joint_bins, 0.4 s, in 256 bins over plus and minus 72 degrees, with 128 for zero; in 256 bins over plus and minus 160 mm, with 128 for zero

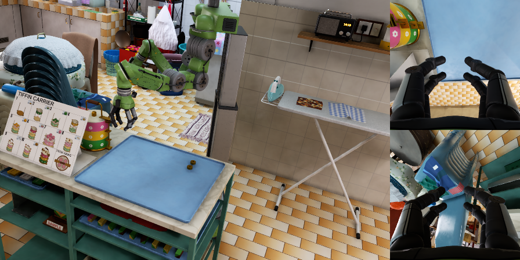R joints 9 13 -13 137 130 133 3, 517 -265 992, 52 -9 -85, -39 86 -33, 35, tips 18 -26 147, 18 25 146, -18 25 146, -18 -26 146. L joints 47 3 83 28 117 152 43, 408 542 1041, 1 0 -100, -89 46 -1, 35, tips 18 26 147, 18 -26 147, -18 -26 147, -18 26 147. Torso joints 755. Base. Camera 183 1927 1761, -6 -89 -46, -99 1 11

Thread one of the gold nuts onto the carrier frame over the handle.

128 128 128 128 129 127 129 72 128 128 128 128 128 128 128 128 128 128 128 128 148 105 122 156 128 127 180 71 128 128 128 128 128 128 128 128 128 128 128 128 130 128 128 128
